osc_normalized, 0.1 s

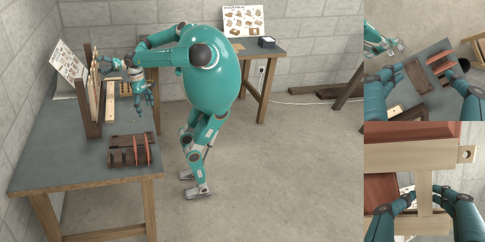R 614 -132 1008, 100 -1 5, -5 0 100, 27, tips 0 -23 145, 12 21 146, -12 21 146. L 372 390 1004, -16 10 -98, 51 86 1, 84, tips 0 51 145, 12 -50 147, -12 -50 147. Base. Camera 431 1511 1703, -17 -80 -57, -98 20 1

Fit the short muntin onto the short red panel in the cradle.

[-0.003, -0.003, -0.046, 0.000, 0.000, 0.000, 0.55, 0.000, 0.000, 0.000, 0.000, 0.000, 0.000, 0.000, 0.000, 0.000, 0.000, 0.000, 0.000, 0.000, 0.000, 0.000, -0.34, 0.000, 0.000, 0.000, 0.000, 0.000, 0.000, 0.000, 0.000, 0.000, 0.000, 0.000, 0.000]
